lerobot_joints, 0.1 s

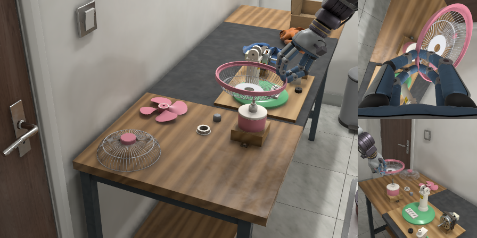R joints 54 6 121 38 58 -109, 651 -257 236, 44 29 -85, 71 46 53, 0, tips 19 -6 146, 18 9 146, -18 9 146, -18 -5 145. Torso joints 345. Camera 444 1005 830, 34 -78 -52, -91 -40 1
{"j1.pos": 54.4, "j2.pos": 5.8, "j3.pos": 121.2, "j4.pos": 38.5, "j5.pos": 58.4, "j6.pos": -109.4, "grip.pos": 0, "thumb_x.pos": 18.9, "thumb_y.pos": -5.8, "thumb_z.pos": 145.6, "index_x.pos": 18.4, "index_y.pos": 8.5, "index_z.pos": 146.4, "middle_x.pos": -18.4, "middle_y.pos": 8.6, "middle_z.pos": 146.2, "ring_x.pos": -18.4, "ring_y.pos": -5.3, "ring_z.pos": 144.8, "t1.pos": 345.0}

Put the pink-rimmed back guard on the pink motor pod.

{"j1.pos": 58.0, "j2.pos": 8.9, "j3.pos": 116.8, "j4.pos": 37.7, "j5.pos": 60.0, "j6.pos": -109.6, "grip.pos": 0, "thumb_x.pos": 18.5, "thumb_y.pos": 14.8, "thumb_z.pos": 134.3, "index_x.pos": 18.4, "index_y.pos": -23.4, "index_z.pos": 126.4, "middle_x.pos": -18.4, "middle_y.pos": -23.3, "middle_z.pos": 126.3, "ring_x.pos": -18.4, "ring_y.pos": 20.4, "ring_z.pos": 129.3, "t1.pos": 345.0}
